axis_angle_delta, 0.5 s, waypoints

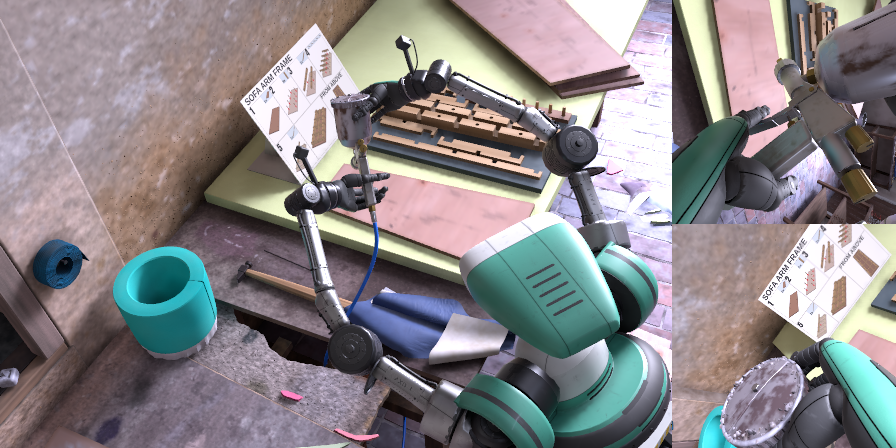R 774 -161 430, 38 87 -30, 77 -48 -41, 76, tips 15 -14 122, 24 76 129, 4 78 126, -20 76 124, -39 66 112. L 625 -92 355, -55 -84 1, -53 35 77, 88, tips 15 -39 124, 24 -139 103, 4 -147 109, -12 -43 114, -25 -48 103. Base. Camera -199 782 1445, 53 -46 -71, -74 -67 -12

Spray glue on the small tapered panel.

right position: -0.6 0.4 -0.4; rotation: -0.13 0.62 0.78 2.9; gripper: 6.1; thumb: 0.0 2.9 0.5; index: -0.1 -1.6 -0.2; middle: 0.0 -1.3 -0.3; ring: 0.3 -1.3 -0.3; little: 0.5 -0.8 -0.1
left position: -0.3 -0.6 -0.5; rotation: 0.31 0.83 0.46 1.6; gripper: 7.4; thumb: 0.3 -2.1 -0.8; index: 0.0 0.1 0.1; ring: 0.2 0.3 -0.2; little: 0.4 0.6 -0.3
base: 0.0 0.0 0.0
